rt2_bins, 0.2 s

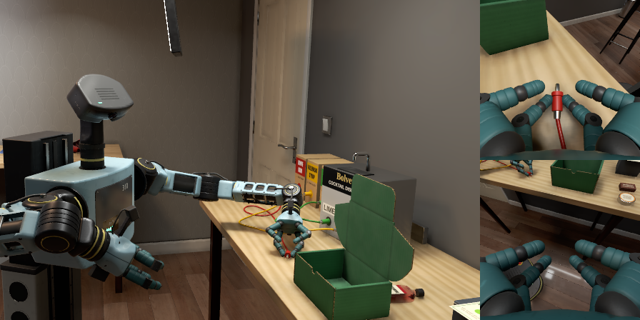R 352 -283 154, 51 64 -57, 78 -62 0, 33, tips 19 -25 109, 19 25 109, -19 21 131, -19 -21 131. L 547 250 29, 6 -85 -52, -100 -7 0, 34, tips 19 25 110, 19 -25 109, -19 -18 133, -19 10 133. Base. Camera 703 -1087 546, -22 96 -18, 97 23 4

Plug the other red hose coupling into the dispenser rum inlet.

0 128 128 128 128 128 128 180 128 128 128 128 128 128 128 128 128 128 128 128 128 128 128 128 128 128 179 128 128 128 128 128 128 128 128 128 128 132 129 128 128 128
